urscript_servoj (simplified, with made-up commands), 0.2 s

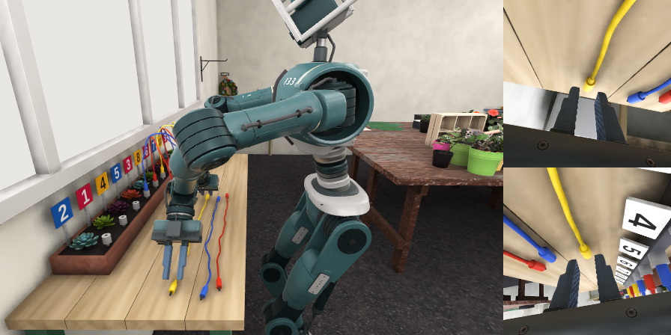R joints 81 4 -121 84 80 -102 -3, 394 -127 33, -2 -70 -71, 100 -3 0, 21. L joints 84 37 -125 101 62 -95 -16, 405 325 33, 1 69 -73, -100 2 0, 21. Torso joints 429. Base. Camera 238 824 466, -2 -94 -33, -100 1 1
right: servoj([1.4052, 0.0642, -2.1071, 1.4602, 1.3978, -1.7886, -0.0572])
right: rq_move(207)
left: servoj([1.4690, 0.6411, -2.1812, 1.7670, 1.0793, -1.6618, -0.2868])
left: rq_move(207)
set_torso([0.429])
set_base([0.000, 0.000, 0.0000])

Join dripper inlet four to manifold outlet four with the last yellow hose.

right: servoj([1.3767, 0.0566, -2.1333, 1.4325, 1.3698, -1.7762, -0.0629])
left: servoj([1.4359, 0.6272, -2.1956, 1.7285, 1.0513, -1.6454, -0.2799])
